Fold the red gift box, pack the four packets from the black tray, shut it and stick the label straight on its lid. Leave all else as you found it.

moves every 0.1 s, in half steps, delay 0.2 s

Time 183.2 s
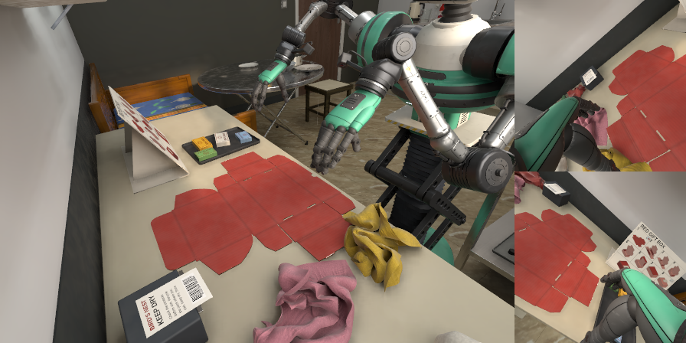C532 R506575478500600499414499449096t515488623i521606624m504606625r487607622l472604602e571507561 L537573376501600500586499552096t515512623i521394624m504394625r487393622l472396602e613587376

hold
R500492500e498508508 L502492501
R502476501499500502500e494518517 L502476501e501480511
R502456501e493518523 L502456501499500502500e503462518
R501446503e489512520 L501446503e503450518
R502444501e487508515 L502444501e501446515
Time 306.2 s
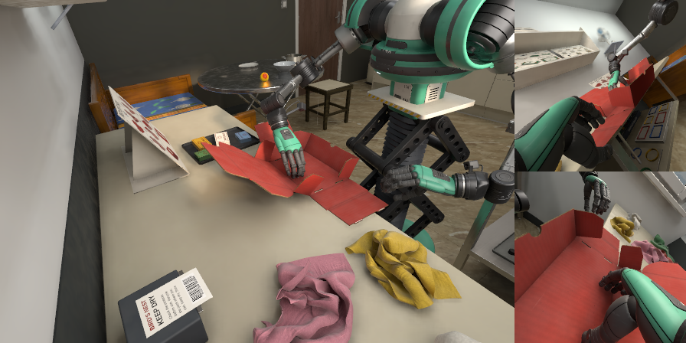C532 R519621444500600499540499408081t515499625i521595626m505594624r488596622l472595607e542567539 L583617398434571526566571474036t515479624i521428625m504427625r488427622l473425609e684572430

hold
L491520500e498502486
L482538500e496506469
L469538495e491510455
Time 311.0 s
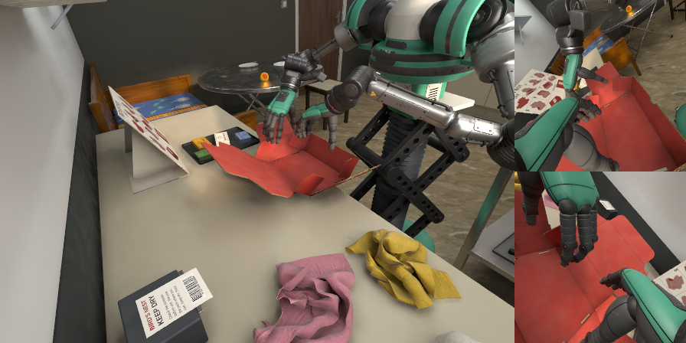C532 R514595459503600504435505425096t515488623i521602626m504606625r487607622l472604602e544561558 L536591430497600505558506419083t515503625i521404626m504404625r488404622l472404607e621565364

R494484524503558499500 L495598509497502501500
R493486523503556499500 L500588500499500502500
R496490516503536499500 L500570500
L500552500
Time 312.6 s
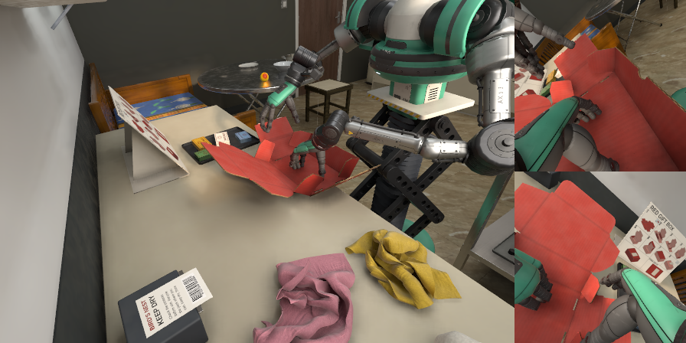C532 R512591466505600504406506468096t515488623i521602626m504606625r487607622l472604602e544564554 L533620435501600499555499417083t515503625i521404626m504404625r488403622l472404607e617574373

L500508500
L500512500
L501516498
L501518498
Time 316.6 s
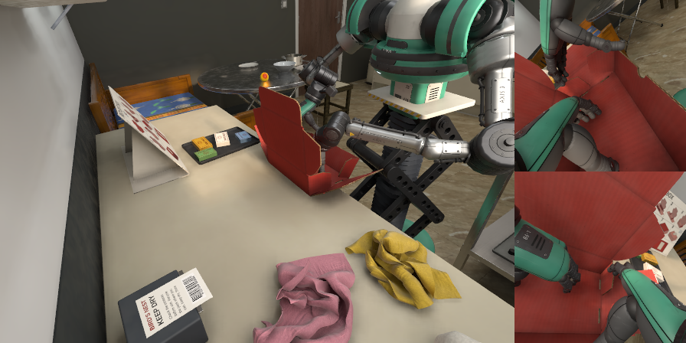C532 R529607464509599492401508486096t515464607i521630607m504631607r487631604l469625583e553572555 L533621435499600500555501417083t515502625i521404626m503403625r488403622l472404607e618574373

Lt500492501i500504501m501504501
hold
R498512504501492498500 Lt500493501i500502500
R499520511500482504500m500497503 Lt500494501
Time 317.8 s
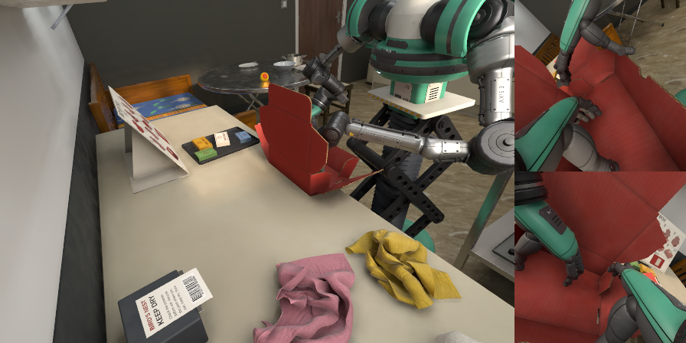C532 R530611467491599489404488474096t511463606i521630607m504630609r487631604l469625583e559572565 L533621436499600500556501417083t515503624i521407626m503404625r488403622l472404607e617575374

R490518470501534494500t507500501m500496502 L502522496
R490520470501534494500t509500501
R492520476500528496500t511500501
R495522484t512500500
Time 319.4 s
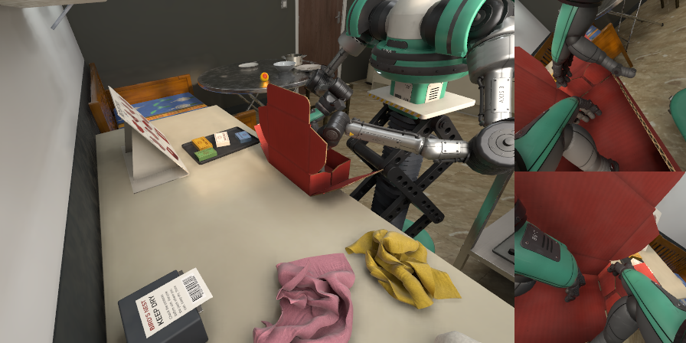C532 R529611460490599491401490506096t519463606i521630607m504631607r487631604l469625583e559581547 L533621435499600500555501417083t515502624i521406626m503403625r488403622l472404607e617575374

R496518498t497501501 L501440498499500497500t500496500i500505500m500505500r500506500l500506502
R498520499t498501500m501491506 L499412497t500490500i500510500m500511500r500511500l500511502
Rm501490506 L505398489t500490500i500510500m500512500r500511500l500510502
R497520501 L512402477504500500500t500491500i500510500m500512500r500511500l500511500
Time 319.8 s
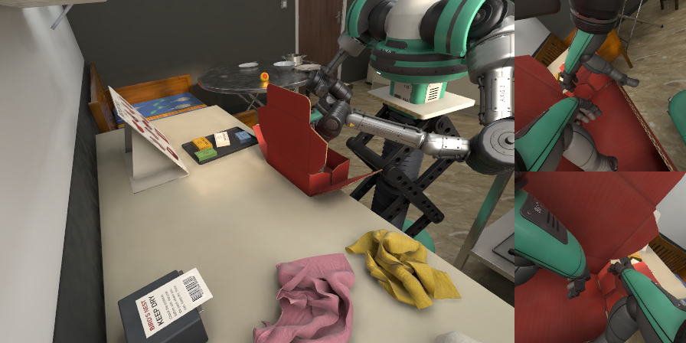C532 R528612460489599492401489506096t515464607i521630607m505633607r487631604l469625583e559581547 L533612435500600500556500417072t515496625i521410626m504408625r488407622l473409608e616573372

R497522501m500489507 L529426452511500505500t500492500i500511500m500512500r500511500l500512500
R498522499m500488507 L546456427516500508500t500491500i500511500m500512500r500512500l500510500
Rt500501500m499488507 L558476413518500509500t500492500i500506500m500505500r500505500
Rm499487508 L560482409520500510500t500497500i500504500m500504500r500505500
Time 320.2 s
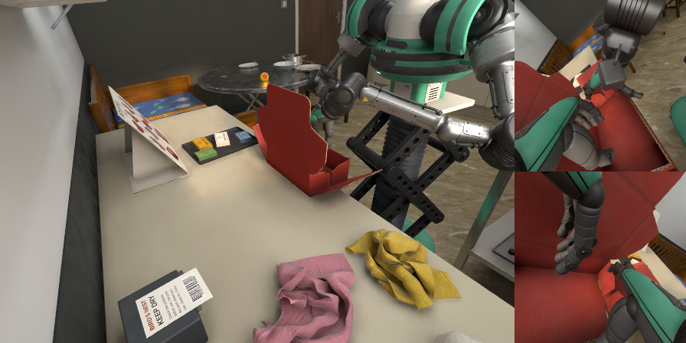C532 R528612460488599491401489506096t515464606i521630607m505633606r487631604l469625583e560581547 L538593429496600504556505417044t515483625i521424626m504424626r488422622l473424609e619566366

L549486422516500508500i500503500e597386460
R497522501t501500501m499485509 L535490444511500505500t500495499i500505499m500503499e564404476
Rm499484509 L524492458509502505500t500498500i500501500m500501500e547452495
L522494462509502505500t500499500e549506514
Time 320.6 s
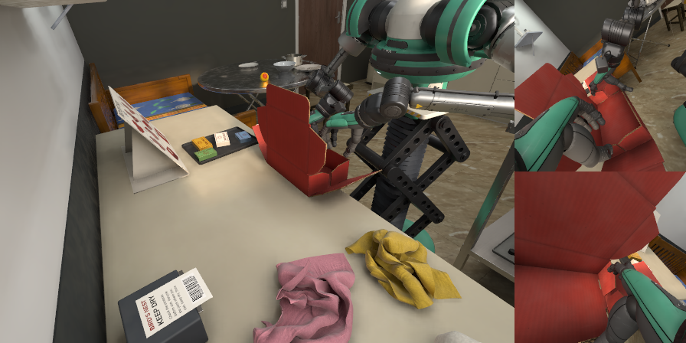C532 R528612459488599491401489505096t514464606i521630607m505634606r487631604l469625583e559581547 L550589412489598516555519419033t515478625i521430626m504430626r488429622l473428609e642547355

R499524502m499483510 L525494456509500505500t500498500i500501500m500502500r500503500l500502500e555550533
Rm499483510 L537496436512500506500t500495499i500503499m500501499
Rm499482510 L550502415518502509500t500498500i500501500m500501500
Rm498481510 L552524407525506513500
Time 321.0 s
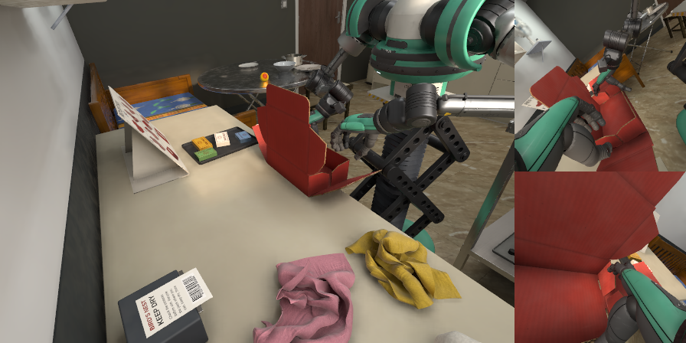C532 R528612459487599491401488505096t515464606i521630607m505634606r487631604l469625583e560581547 L555587404485596523553527420028t515475625i521432625m504432625r488431622l473429609e653545358

L546544409528510515500
Rm498480510 L541560411528512515500e502536526
Rm498479510 L537562418527510514500e487526512
Rm498479511 L522542448518506509500e486516502
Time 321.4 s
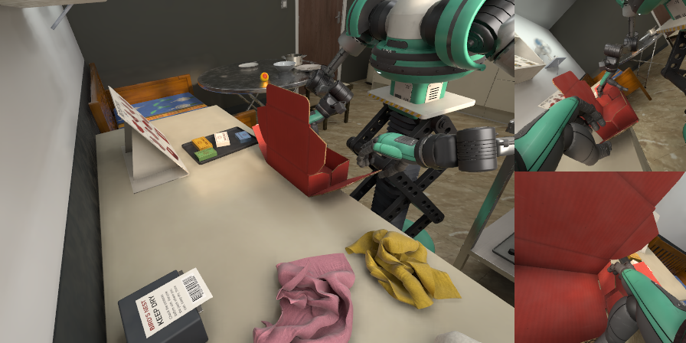C532 R528612459487599491401488505096t515464606i521630607m505633606r487631604l469625583e560581547 L566592386476588541546547424026t515474625i521432626m504432625r488432622l473430609e664560370

Rm498478511
hold
Rm498477511
hold
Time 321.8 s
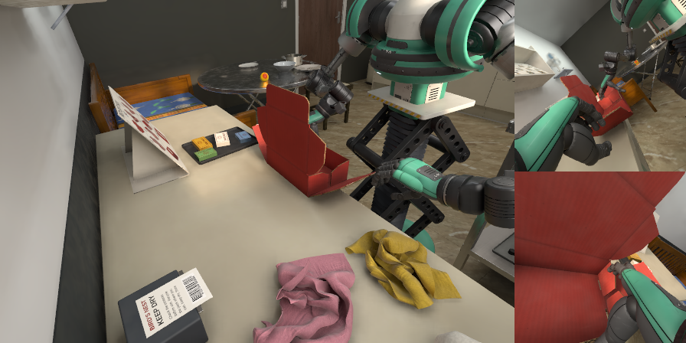C532 R528612459487599491401487505096t515464606i521630607m504633606r487631604l469625583e559581547 L571598378473582551540558428026t515474625i521432626m504432625r488432622l473430609e662563372

Rm498476511
L496504498
L495504497
Rm499475511
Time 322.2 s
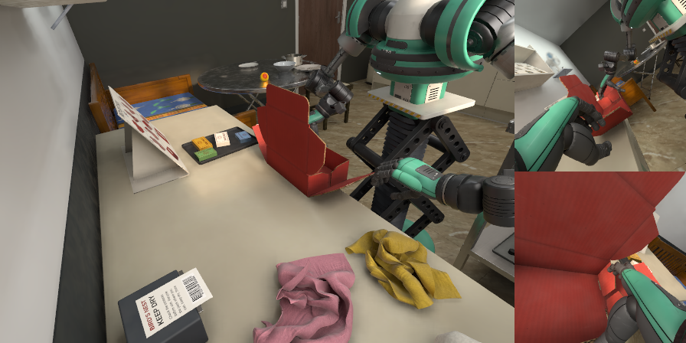C532 R528612459487599491401487505096t515464606i521630607m504633607r487631604l469625583e559581547 L570598378473582550540557428026t515474625i521432626m504432625r488432622l473430609e662563371

hold
Rm498474511
hold
Rm498474511 L496520495t500505500i500495500m500495500r500494500l500495500
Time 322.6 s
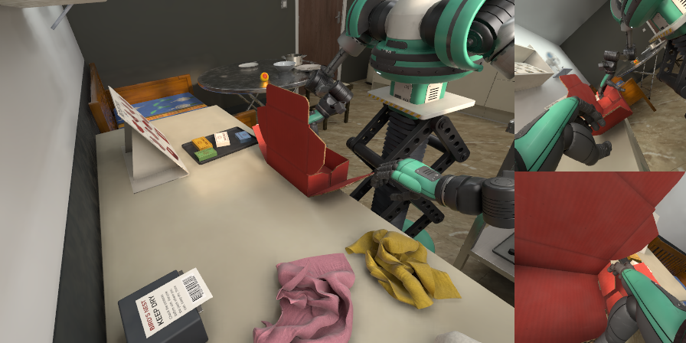C532 R528612459487599491401487505096t515464606i521630607m504632607r487631604l469625583e559581547 L570599377473582550540557428026t515474625i521432626m504432625r488432622l473430609e662563371

Rm498473511 L497552489t500511500i500489500m500489500r500490500l500490500
L488564501499500502500t500512500i500488500m500488500r500489500l500488500
L474550529r500492500
L464516553e490512506
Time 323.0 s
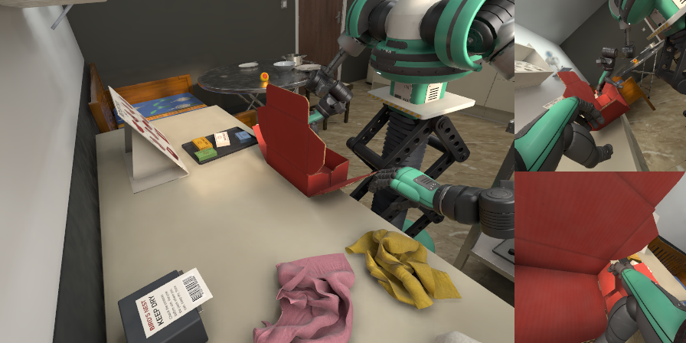C532 R528612459487599491401487505096t515464606i521630607m504632607r487631604l469625583e559581547 L570606376473582550540557428042t515481625i521424626m504424625r488425622l473422609e660565371

Rm499473511 L465480560e499500502
L466458561500500500500t500504500i500497500m500497500r500497500l500497500e503496499
Rm499473511 L465456563t500505500i500495500m500495500r500495500l500498500
L463460564l500498500
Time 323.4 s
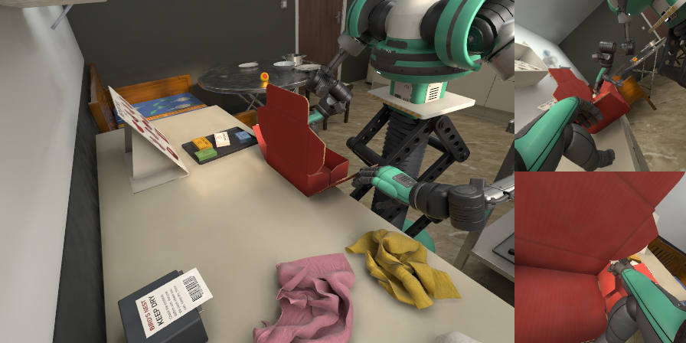C532 R528612459486599491401487505096t515464606i521630607m504632607r487631604l469625583e559581547 L563607387473582550539557428053t515487625i521419626m504419625r488419622l473416609e658567373

Rt500500499 L460462565m500497500l500498500
L460468569m500498500
Rm500472511 L459478576m500495500l500499500e477506493
Rt502501501 L462490570m500494500
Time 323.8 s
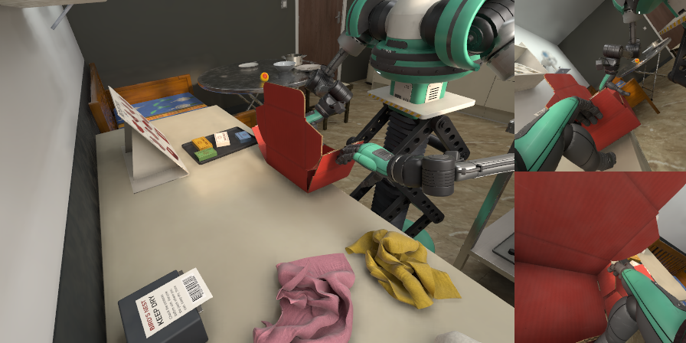C532 R527612460487599492401487506096t514463605i521630607m501633607r487631604l469625583e559581547 L556598400473582550539557428060t515491625i521415626m504418625r488414622l473413609e657568372

Rm503471510 L465506559
Rm502513495 L471518548m500496500
R498502499m502523492 L479528541
R500506500m501521492 L484536535496500498500i500499500m501500500r500503500l500503500
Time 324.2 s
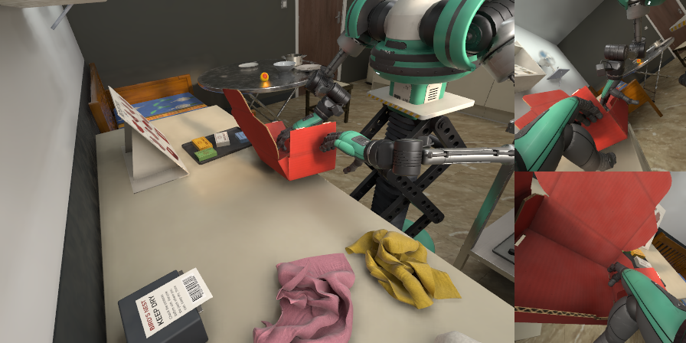C532 R528615460492599492400493505096t515464606i521630607m502605618r487631604l469625583e560582547 L548597413473582550539557428063t515491625i521414626m504413625r488414622l473412609e652570372

R500508500 L485544528489500495500t500493500i500502500m500502500
Rm500504498 L490540520482498495500t501485499i500507500m500505500r500504500l500503500
L495524511477494502500t502475496i500513499m500508499
L501512507476490508500t502476495i500514498m500510499r500505500l500505500
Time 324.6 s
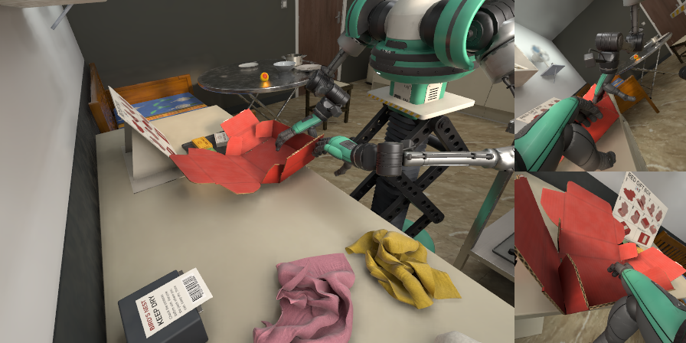C532 R528616460493599492400494505096t516464606i521630607m504629609r487631604l469625583e560582547 L545606420475585546541552425058t515488625i521415626m504413625r488417622l473415609e647573373

L504510505475490510500t501482495i500513498m500511499
L504510505475490510500t498516503i500496501m500502501
L503510504475492510500
L503510504477492511500t499513503i500497501m500503501r500506499l500504500
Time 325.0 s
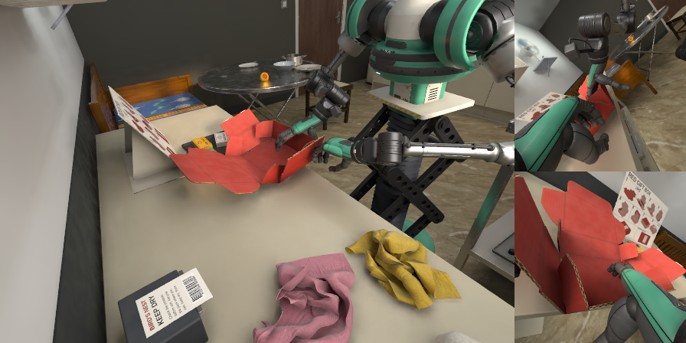C532 R528616460493599492400494505096t516464606i521630607m504631609r487631604l469625583e560582547 L545609421469591529543540419018t517462620i521432624m504425624r488422622l473420609e649571371

L505512503477492511500l500505500
L505510503476494512500t500498500r500504500
L505510503476494512500m500501500
L505510503476494512500
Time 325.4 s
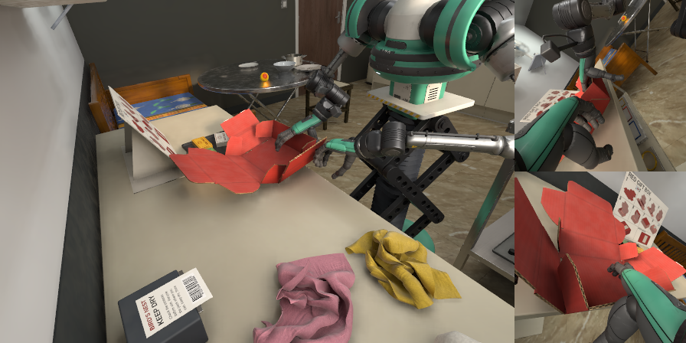C532 R528617460493599492400494505096t516464606i521630607m504631609r487631604l469625583e560582547 L545611421461591511546529416037t515479624i521427625m504428625r488427621l473424609e652568370

L504512502476494512500
L504508500479496510500
L503504499
hold
